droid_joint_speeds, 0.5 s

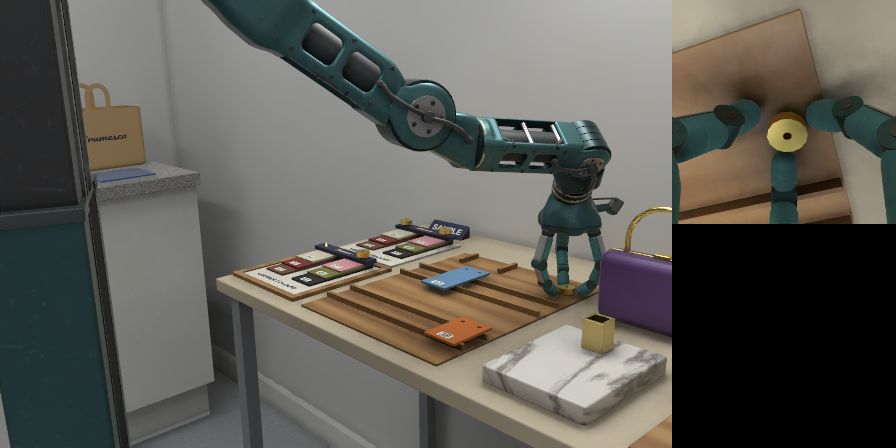R joints 2 46 38 39 -70 104, 635 47 821, 0 0 -100, -43 -90 0, 35, tips 0 -26 153, 22 13 152, -22 13 153. Torso joints 695. Base. Camera 4 -830 1193, 26 93 -24, 96 -28 -4

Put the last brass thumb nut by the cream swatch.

[0.00, 0.00, -0.01, 0.00, 0.00, 0.00, 0.83, 0.000, 0.010, 0.000, 0.003, 0.002, 0.000, -0.003, 0.002, 0.000, 0.000, 0.000, 0.000, 0.000]
